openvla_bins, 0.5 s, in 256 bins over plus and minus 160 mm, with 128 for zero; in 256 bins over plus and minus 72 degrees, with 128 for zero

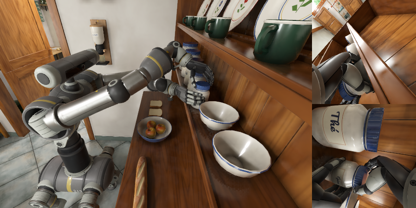R 201 -83 618, 15 94 -29, 98 -9 18, 54, tips 13 7 105, 17 73 106, 3 73 105, -10 69 102, -23 71 92. L 201 -27 650, 100 5 -5, 7 -53 84, 64, tips 13 0 105, 18 -77 105, 3 -77 105, -11 -78 102, -24 -76 91. Camera 1559, 2 -85 -53

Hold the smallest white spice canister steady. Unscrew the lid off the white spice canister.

126 128 127 129 80 99 122 128 128 128 128 128 128 128 128 128 128 128 128 128 128 128 128 128 128 128 128 128 156 127 128 128 127 128 128 128 128 128 129 129 129 128 128 128
